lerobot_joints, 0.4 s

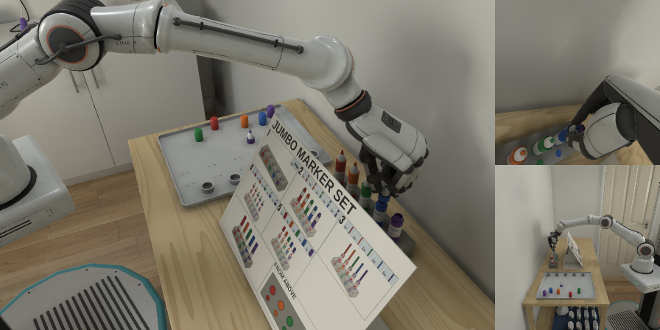R joints 41 55 50 -30 47 16, 686 -579 148, 0 0 -100, 50 -86 0, 2, tips 22 51 176, 22 84 178, 10 64 89, -14 60 80, -31 60 72. Torso joints 496. Base. Camera 130 -900 715, 44 63 -64, 79 -61 -6
{"j1.pos": 41.2, "j2.pos": 54.7, "j3.pos": 50.4, "j4.pos": -29.9, "j5.pos": 47.3, "j6.pos": 16.1, "grip.pos": 2, "thumb_x.pos": 21.9, "thumb_y.pos": 51.0, "thumb_z.pos": 176.2, "index_x.pos": 22.2, "index_y.pos": 84.4, "index_z.pos": 177.8, "middle_x.pos": 9.7, "middle_y.pos": 64.3, "middle_z.pos": 88.8, "ring_x.pos": -14.0, "ring_y.pos": 60.2, "ring_z.pos": 79.9, "little_x.pos": -31.2, "little_y.pos": 59.8, "little_z.pos": 72.5, "t1.pos": 496.0, "forward.pos": 0.0, "left.pos": 0.0, "turn_left.pos": 0.0}

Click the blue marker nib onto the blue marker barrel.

{"j1.pos": 41.2, "j2.pos": 53.7, "j3.pos": 52.6, "j4.pos": -29.9, "j5.pos": 45.1, "j6.pos": 17.6, "grip.pos": 0, "thumb_x.pos": 22.7, "thumb_y.pos": 65.3, "thumb_z.pos": 171.6, "index_x.pos": 23.9, "index_y.pos": 70.2, "index_z.pos": 172.9, "middle_x.pos": 9.6, "middle_y.pos": 64.4, "middle_z.pos": 88.7, "ring_x.pos": -14.2, "ring_y.pos": 60.6, "ring_z.pos": 79.9, "little_x.pos": -30.6, "little_y.pos": 59.8, "little_z.pos": 72.3, "t1.pos": 496.0, "forward.pos": 0.0, "left.pos": -0.1, "turn_left.pos": 0.0}
